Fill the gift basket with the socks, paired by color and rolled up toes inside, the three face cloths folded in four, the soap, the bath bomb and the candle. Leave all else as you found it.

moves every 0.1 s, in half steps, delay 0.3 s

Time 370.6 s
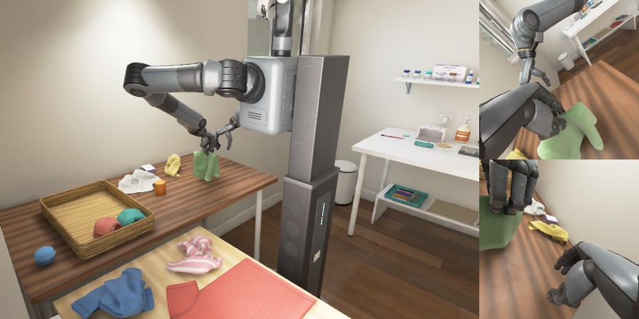C521 R479632635500600500401500516039t517519624i526575625m506575625r485575621e587591604 L462626588503600505444506417004t517460622i525440625m506439625r487446621e419531496

L484516476506500496500
L484518474506500496500
L485518479506500496500
L487520480503500497500
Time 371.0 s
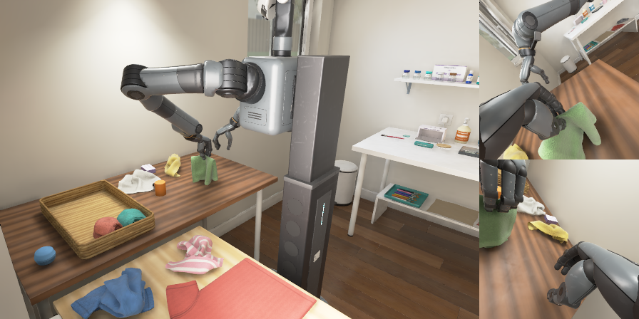C521 R479632635500600500401500516039t517519624i526575625m506575625r485575621e587591604 L460630583506599509444511418004t517460622i525440625m506439625r487446621e419532492

L487520480503500497500
L487522480503500497500
L488522482503500497500
Re502500501 L488522480503500497500e500504500
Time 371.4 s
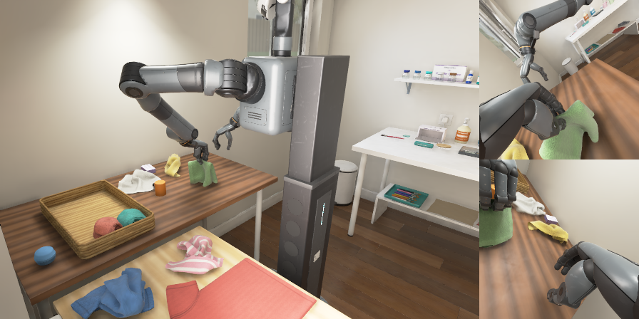C521 R479632635500600500401500516039t517519624i526575625m506575625r485575621e587591604 L456634579509599513445516418004t517460622i525440625m506439625r487446621e419530490

L487522480503500497500e500506494
L487522478503500499500e500502500
L485522479503500499500
L485526479
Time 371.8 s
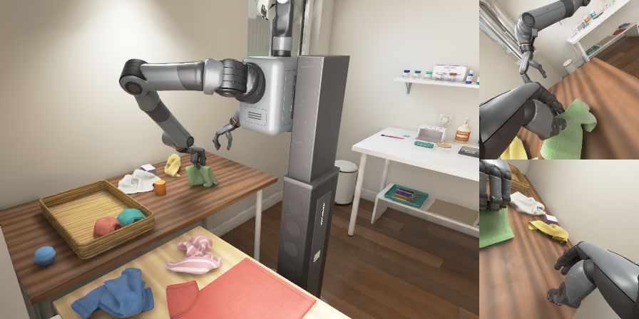C521 R479632635500600500401500516039t517519624i526575625m506575625r485575621e587591604 L454639574511598515445519419004t517460622i525440625m506439625r487446621e419528492

L485528479
L485528477
L485526477
L485526477
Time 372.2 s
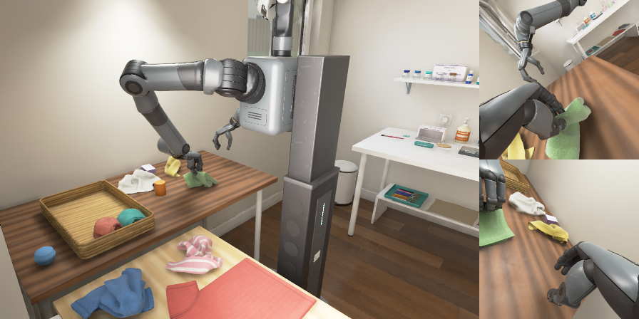C521 R479632635500600500401500516039t517519624i526575625m506575625r485575621e587591604 L450644570512598517445521419004t517460622i525440625m506439625r487446621e419529493

L485526479499500502500
L488524482497500503500
L488526482
L488524482497500503500
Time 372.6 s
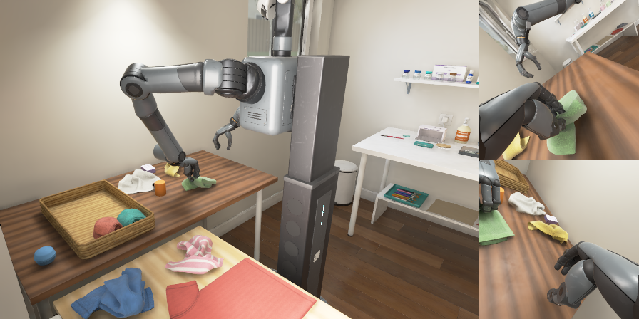C521 R479632635500600500401500516039t517519624i526575625m506575625r485575621e587591604 L447650565512598517445521419004t517460622i525440625m506439625r487446621e419531493

L492514488
hold
hold
hold
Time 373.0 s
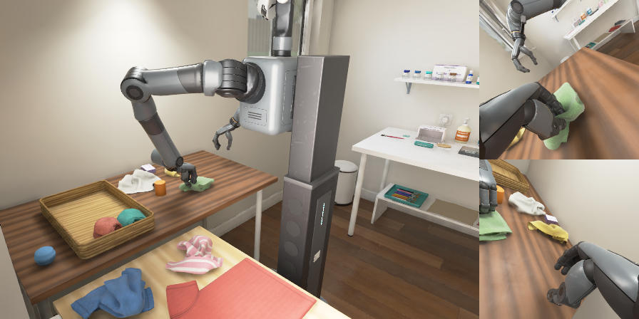C521 R479632635500600500401500516039t517519624i526575625m506575625r485575621e587591604 L445655561510598515445518419004t517460622i525440625m506439625r487446621e419534493

L501486503497498501500
L503472503495498502500
L504464506494498504500
L506462507494498504500
L507464505495498502500
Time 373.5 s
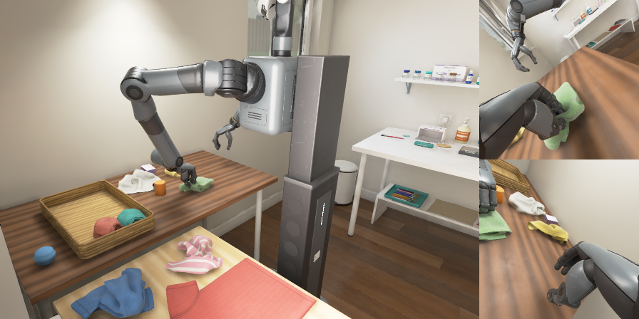C521 R479632635500600500401500516039t517519624i526575625m506575625r485575621e587591604 L445654561509599514445517418004t517460622i525440625m506439625r487446621e419533492

L504464506495498502500
L504464506495498502500
L506462507495496502500
L507448505497490501500i499513495
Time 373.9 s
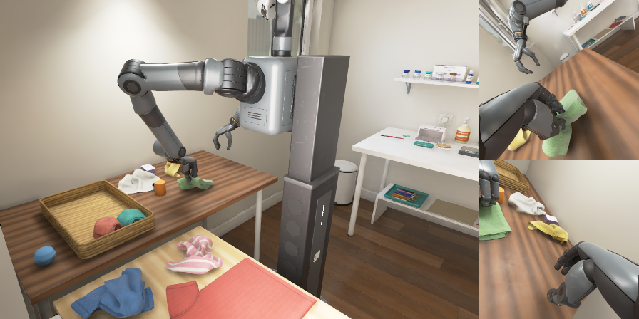C521 R479632635500600500401500516039t517519624i526575625m506575625r485575621e587591604 L446646562507599510446512417004t517460622i525440625m506439625r487446621e419528489

L506432502500484500500
L504426501500480500500
L502424501499478502500
L501426503500478500500
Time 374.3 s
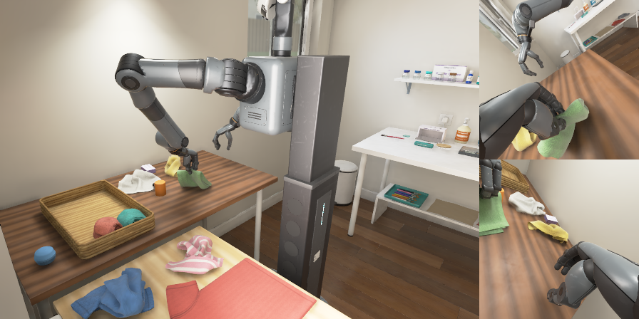C521 R479632635500600500401500516039t517519624i526575625m506575625r485575621e587591604 L446637564505600507449508414004t517460622i525440625m506439625r487446621e419524483

L504426506500480500500
L506426507500480500500
L505430504500480500500
L504458501
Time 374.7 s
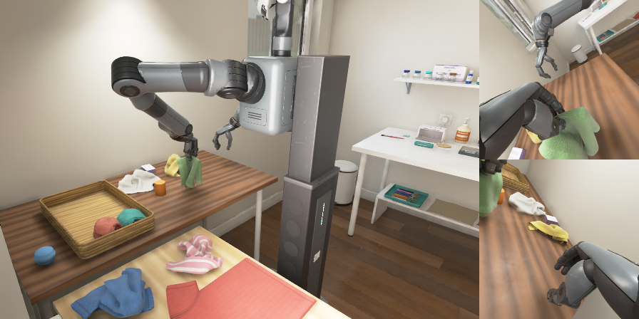C521 R479632634500600500401500516039t517519624i526575625m506575625r485575621e587591604 L447620564503600507464508407004t516460622i525440625m506439625r487446621e422525465

L502486501
hold
hold
hold
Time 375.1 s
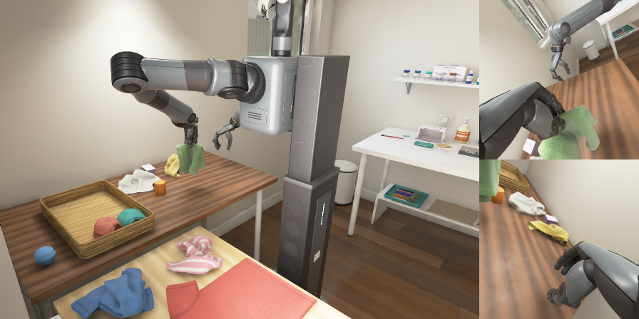C521 R479632634500600500401500516039t517519624i526575625m506575625r485575621e587591604 L448607565502600508476508403004t516460622i525440625m506439625r487446621e425522459

hold
L500500500500498500500
hold
L500500500
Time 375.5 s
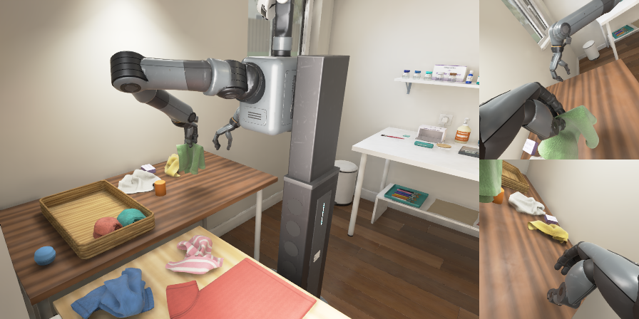C521 R479632635500600500401500516039t517519624i526575625m506575625r485575621e587591604 L448607565502600508475508403004t516460622i525440625m506439625r487446621e425522459

hold
hold
hold
hold
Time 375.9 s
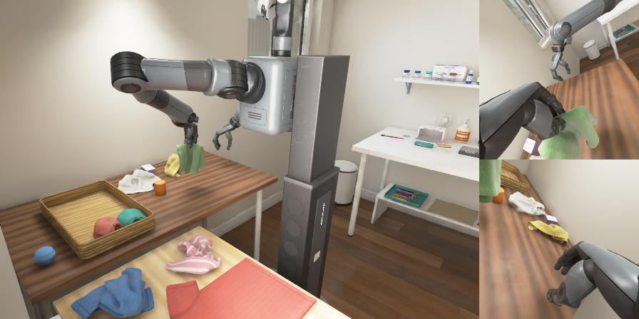C521 R479632635500600500401500516039t517519624i526575625m506575625r485575621e587591604 L448607565502600508476508403004t516460622i525440625m506439625r487446621e425522459

hold
hold
hold
hold
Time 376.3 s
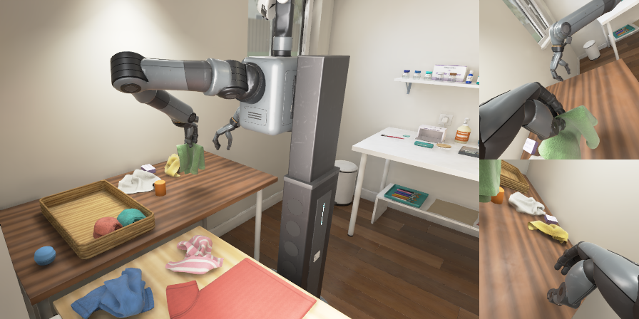C521 R479632635500600500401500516039t517519624i526575625m506575625r485575621e587591604 L448607565502600508476508403004t516460622i525440625m506439625r487446621e425522459

hold
hold
hold
hold
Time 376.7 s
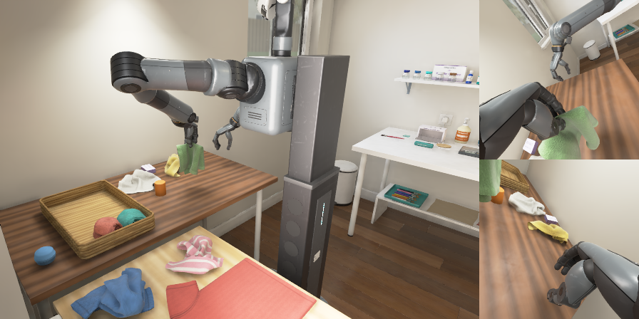C521 R479632635500600500401500516039t517519624i526575625m506575625r485575621e587591604 L448607565502600508476508403004t516460622i525440625m506439625r487446621e425522459

hold
hold
hold
hold
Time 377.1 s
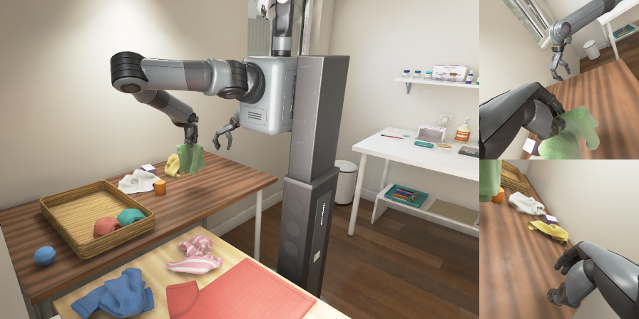C521 R479632635500600500401500516039t517519624i526575625m506575625r485575621e587591604 L448607565502600508476508403004t516460622i525440625m506439625r487446621e425522459

hold
L499498502
L495498507
L489498511e497504507
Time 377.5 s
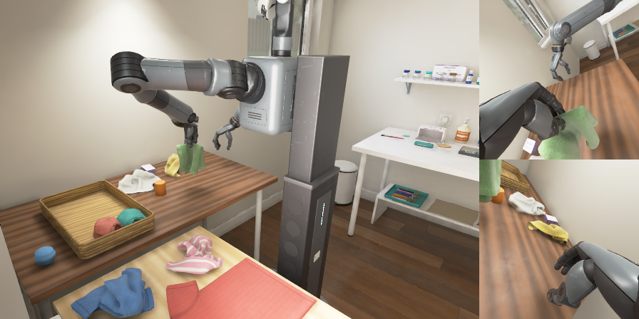C521 R479632635500600500401500516039t517519624i526575625m506575625r485575621e587591604 L448607565502600508476508403004t516460622i525440625m506439625r487446621e425522459

L483496515497500501500e496508511
L479492522495500502500e492510514
L471488529493498502500e490514520
L465486534493496502500e490522520
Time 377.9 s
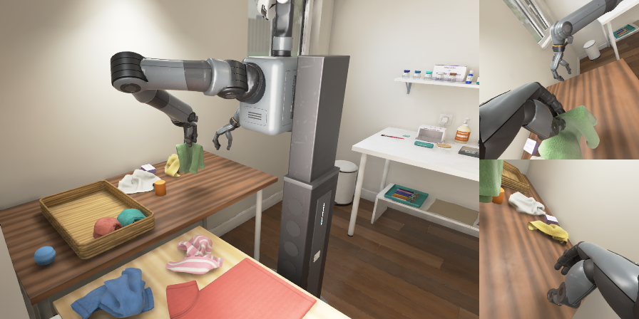C521 R479632635500600500401500516039t517519624i526575625m506575625r485575621e587591604 L447607566502600508476508403004t516460622i525440625m506439625r487446621e425522460

L461482534493494502500e492530520
L456476534492492503500e491530522
Re500500500 L451472532490490503500e494536521
L444468527490488503500e496544520
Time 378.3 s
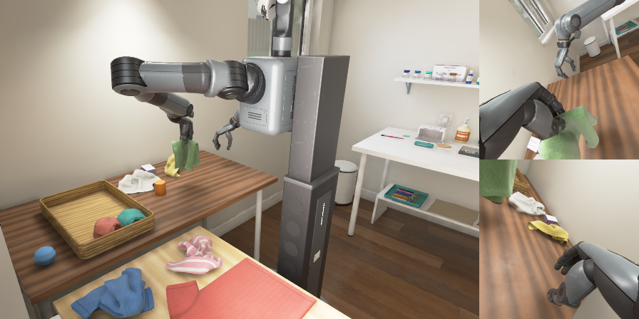C521 R479632635500600500401500516039t517519624i526575625m506575625r485575621e587591604 L440605572501600503477503403004t516460622i525440625m506439625r487446621e423525464

L436466520490484503500e499548513
L429464511490480503500e502556516
L423464498489478500500e506558513
L414466483489474500500e510558508
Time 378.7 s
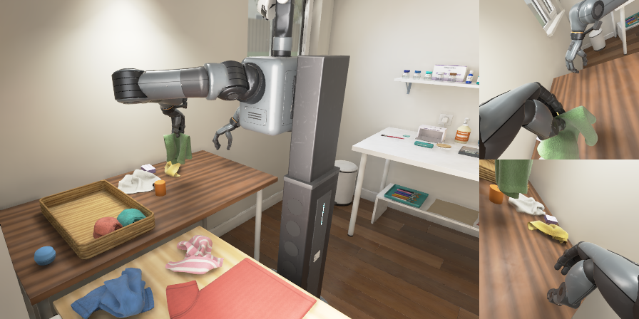C521 R479632635500600500401500516039t517519624i526575625m506575625r485575621e587591604 L430599579499600496484496401004t515460622i525441625m506439625r487446621e421533469

L408472466488470502500e516566504
L405480445488466502500e520566497
L405488424487462499500e524562488
L406498405488460497500e529560481
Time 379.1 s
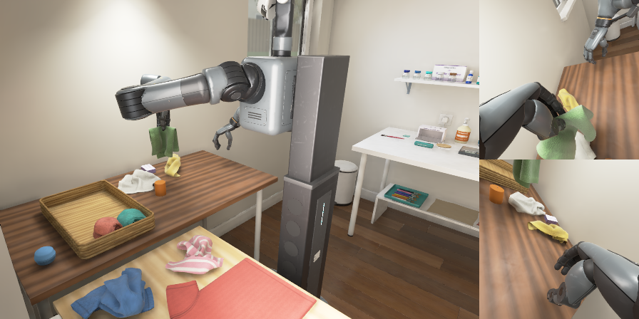C521 R479632635500600500401500516039t517519624i526575625m506575625r485575621e587591604 L413592578501599488501488401004t515460622i525441625m506439625r487446621e423545471

L415508389488462497500e534558475
L428518377488464497500e538554468
L440526369490464498500e543550463
L455530368490466498500e546546460
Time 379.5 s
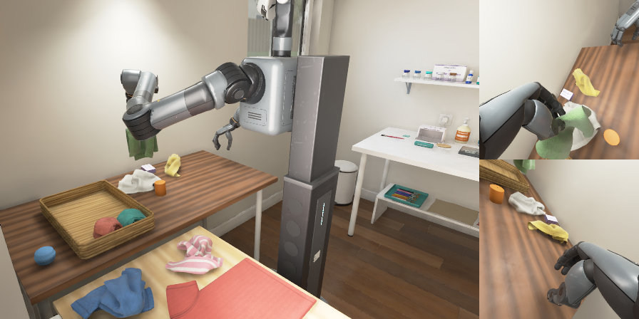C521 R479632635500600500401500516039t517519624i526575625m506575625r485575621e587591604 L393589563506598481527480406004t514460622i525441624m506439625r487446621e428559469

L469530376491468496500e547540463
L481530385493472497500e546534466
L491528398494478500500e543528467
L498524411494482500500e539524472
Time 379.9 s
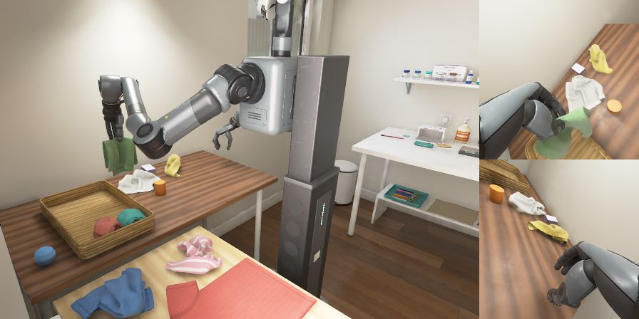C521 R479632635500600500401500516039t517519624i526575625m506575625r485575621e587591604 L379595531516596477552471420004t513461622i525442624m506439625r487446621e440573459

L502518430496484499500e531518480
L502514447496488499500e523512485
L501510466496492499500e514508491
L500504483
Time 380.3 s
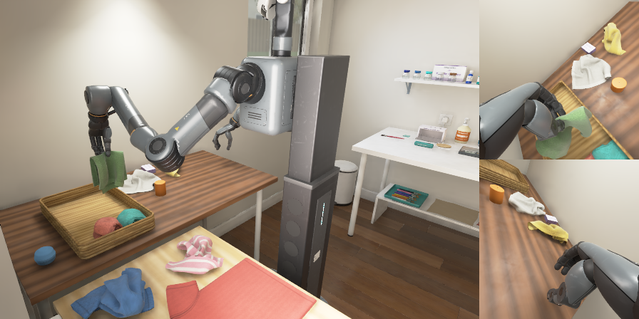C521 R479632635500600500401500516039t517519624i526575625m506575625r485575621e587591604 L378601512522595476563468429004t513461622i525442624m506439625r487446621e447578454

hold
hold
hold
L502500501
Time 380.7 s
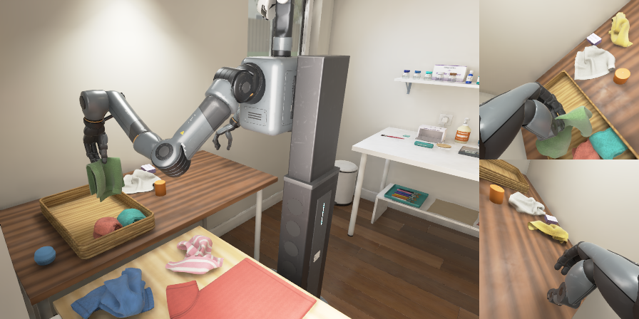C521 R479632635500600500401500516039t517519624i526575625m506575625r485575621e587591604 L378603503525594476567466434003t513461622i524442624m506439625r487446621e451580451

hold
L499506502498500499500
L496522505495500496500
L493536506494500493500
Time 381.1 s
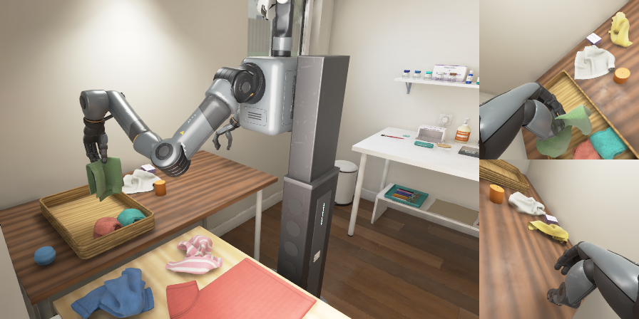C521 R479632635500600500401500516039t517519624i526575625m506575625r485575621e587591604 L379603503525594476567466434003t513461622i524442624m506439625r487446621e451580451

L493542508492500493500
L493544508492498493500
L493544508492498493500
L493544508492500493500
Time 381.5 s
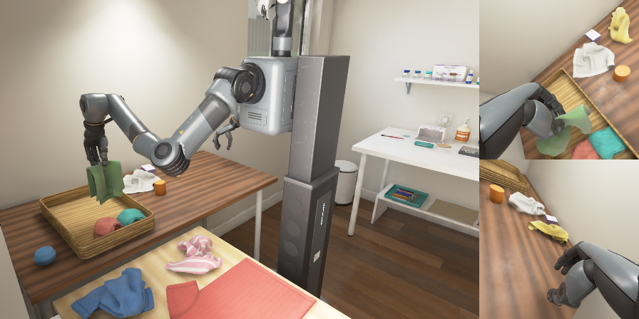C521 R479632635500600500401500516039t517519624i526575625m506575625r485575621e587591604 L378607504527593473566462435004t513461622i524442624m506439625r487446621e450579453

L493544508492500493500
L493538506492500493500
L497520503
hold
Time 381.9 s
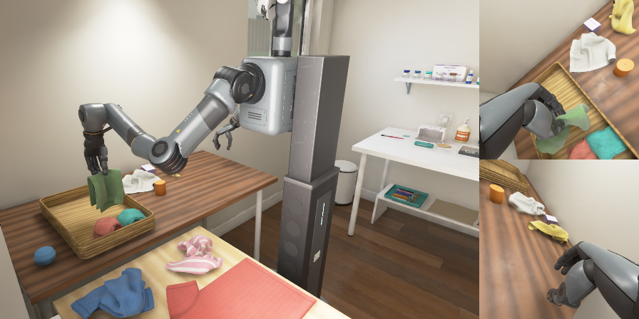C521 R479632635500600500401500516039t517519624i526575625m506575625r485575621e587591604 L376617505533589468564454438004t513461622i524442624m506440625r487446621e447580456

hold
hold
hold
hold
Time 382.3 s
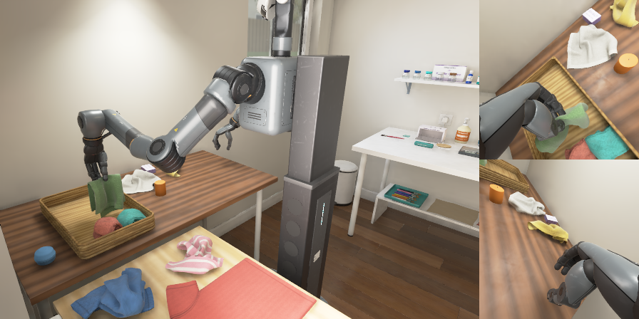C521 R479632635500600500401500516039t517519624i526575625m506575625r485575621e587591604 L376622506536587465562450440004t513461622i524442624m506440625r487446621e446580459

hold
L500500500
hold
L499504502
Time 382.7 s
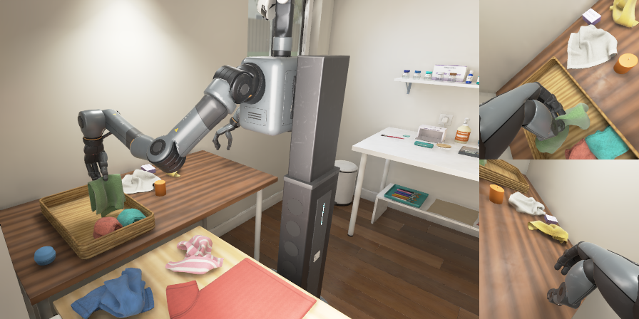C521 R479632635500600500401500516039t517519624i526575625m506575625r485575621e587591604 L376622506536587465562450440004t513461622i524442624m506440625r487446621e446580459

L496512505
L493520508
L493522508
L492520510
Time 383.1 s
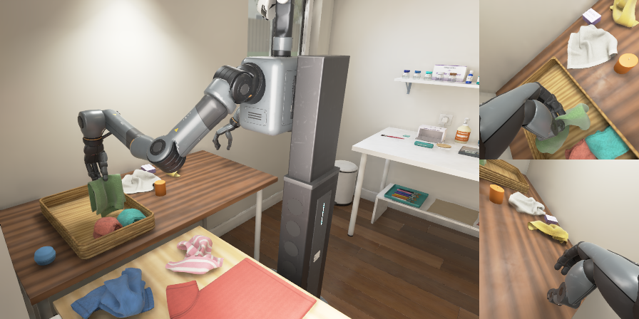C521 R479632635500600500401500516039t517519624i526575625m506575625r485575621e587591604 L375623506535587465562450440004t513461622i524442624m506440625r487446621e446580459

L486516514
L482512519502500501500
L479512520503500503500
L482512519
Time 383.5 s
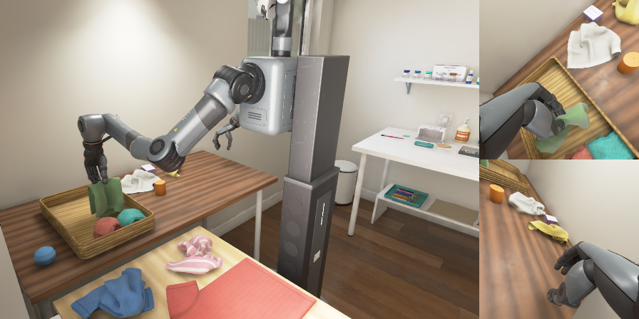C521 R479632635500600500401500516039t517519624i526575625m506575625r485575621e587591604 L374627508536587465562450440004t513461622i524442624m506440625r487446621e444580462

L482512519503500503500
L482512519503500503500
L483516517503500503500
L483516515504500506500
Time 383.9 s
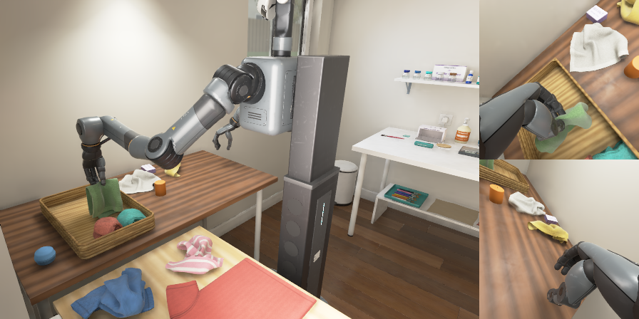C521 R479632635500600500401500516039t517519624i526575625m506575625r485575621e587591604 L370630512535587466563452439004t513461622i524442624m506440625r487446621e442579466

L485518516506500507500
L485518516506500507500
L485518516504500506500
L485518516505500504500
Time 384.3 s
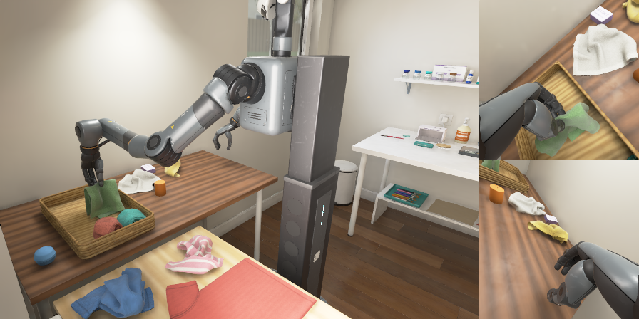C521 R479632635500600500401500516039t517519624i526575625m506575625r485575621e587591604 L365633516532590469564456437004t513461622i524442624m506440625r487446621e441580470

L483520515505500504500
L483520515504500506500
L486522514506500507500
L488524515508500507500
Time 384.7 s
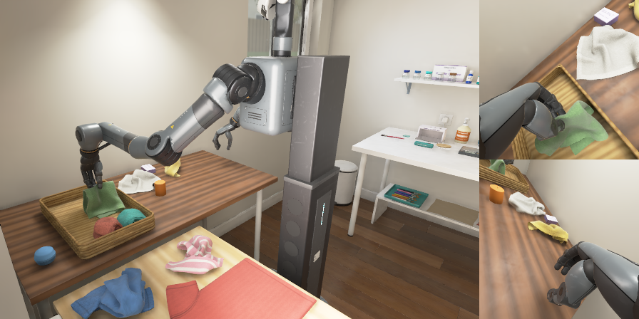C521 R479632635500600500401500516039t517519624i526575625m506575625r485575621e587591604 L362638520529592472565460436004t513461622i524442624m506439625r487446621e440580474

L486524514508498507500
L486524514506498507500
L486526514506500507500
L486526514505500509500
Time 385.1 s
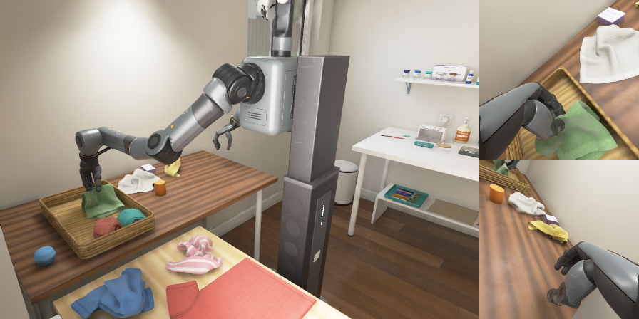C521 R479632635500600500401500516039t517519624i526575625m506575625r485575621e587591604 L359642522525594476567465434003t513461622i524442624m506439625r487446621e440580476

L489524511505500509500
L490522509508500507500
L490522509508500507500
L492518510506500507500m500508497
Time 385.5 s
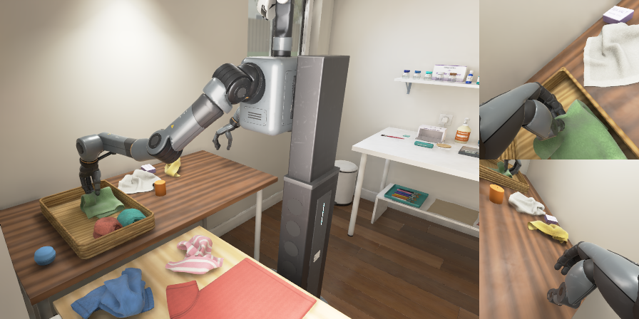C521 R479632635500600500401500516039t517519624i526575625m506575625r485575621e587591604 L356648526520596480569472433003t513461622i524442624m506439625r487446621e440581479

L496510505
hold
hold
hold
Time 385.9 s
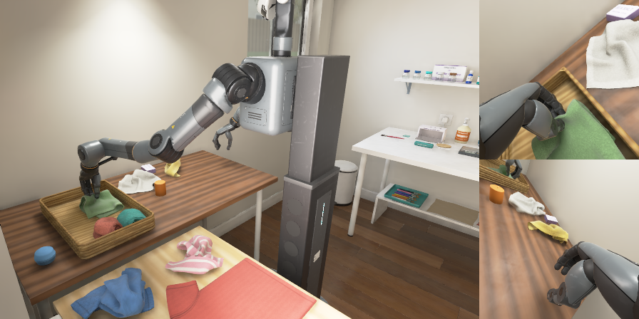C521 R479632635500600500401500516039t517519624i526575625m506575625r485575621e587591604 L353652528515598485570479432003t513460622i525442624m506439625r487446621e440581482

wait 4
L499502502t506485494i499510496m500507497
L497504503t505486495i499509497
L497504503502500501500t505491497i499507498m500505498r500499500
L497504503t504500500i500501499m500502499r500495500
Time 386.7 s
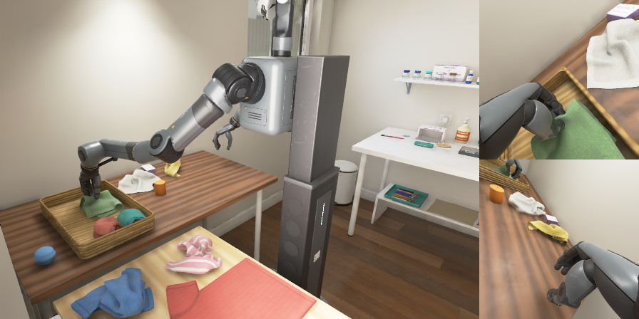C521 R479632635500600500401500516039t517519624i526575625m506575625r485575621e587591604 L353653528515598485570479432003t513460622i525442624m506439625r487446621e440581482

L497504503t504507501i500497500m500499499r499492499
Lm500500499r499494499
L499502504503500503500t503509501i501494500m500496499r499494500
L499500502504498506500i500496500m500497500
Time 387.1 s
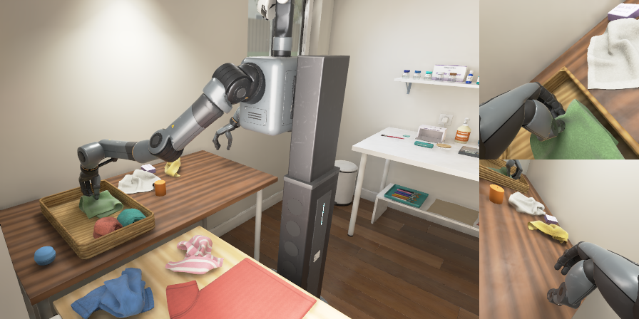C521 R479632635500600500401500516039t517519624i526575625m506575625r485575621e587591604 L352654529515598486570480431008t515464623i525440624m506439625r486442621e440581483

L497498501506498507500t501509500i500495500m500495500r500495500
L497498501506500507500t500505500
L499498502505500504500i500496500m500496500r500495500
L499498502505500504500t499501500i500497500m500496500
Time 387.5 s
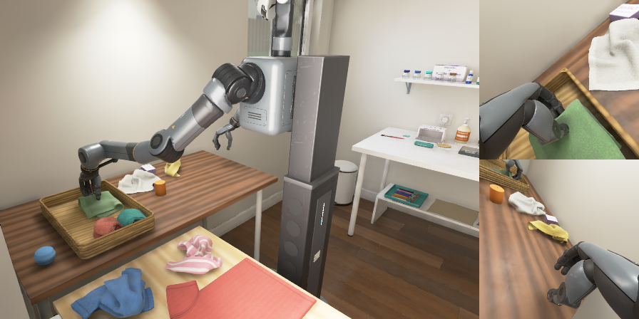C521 R479632635500600500401500516039t517519624i526575625m506575625r485575621e587591604 L352654529512599488571483432019t518472623i525435624m506436624r486436621e441581483

L499498502506500507500t499502500i500496500m500496500r500496500
L499498502506500507500
L500490500505500504500t500502500i500498500m500498500r500498500
L501486498503500503500t500502500i500498500r500498500
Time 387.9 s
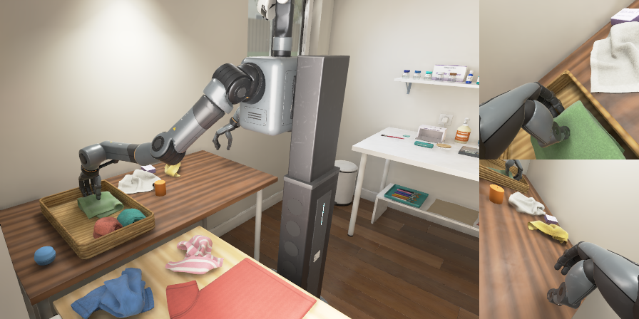C521 R479632635500600500401500516039t517519624i526575625m506575625r485575621e587591604 L351654530507599493572490431029t517476623i526431625m506430624r485430621e443583480

L501482498505500504500i500499500
L500482500505500504500i500499500m500499500
L501482498503500503500
L500482500503500503500t500501500i500499500m500499500r500499500
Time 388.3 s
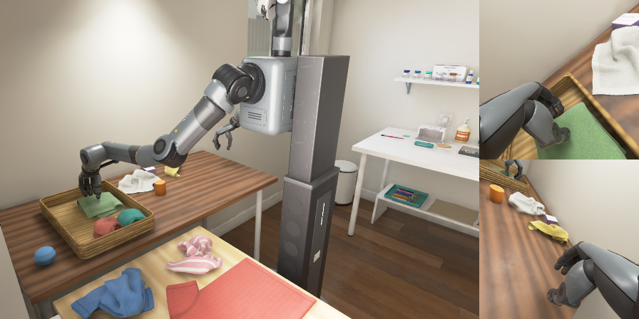C521 R479632635500600500401500516039t517519624i526575625m506575625r485575621e587591604 L351651530505600496572494431033t517478623i526428625m506429624r485428621e444584478

L500482500505500504500
L501484498505500504500
L501490498
hold
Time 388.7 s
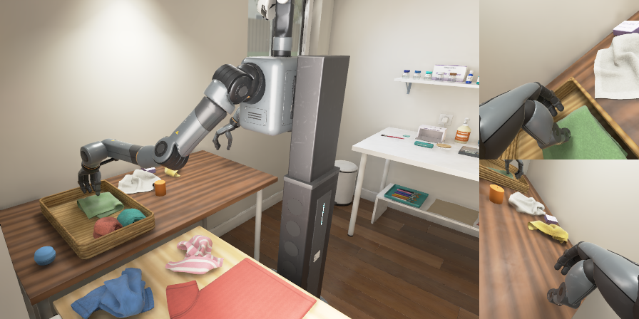C521 R479632635500600500401500516039t517519624i526575625m506575625r485575621e587591604 L351647530502600499572498430035t517479623i526427625m506428624r485427621e445585475

hold
L508488480m500499500
L516476459t500501500i500499500r500499500
L520472450
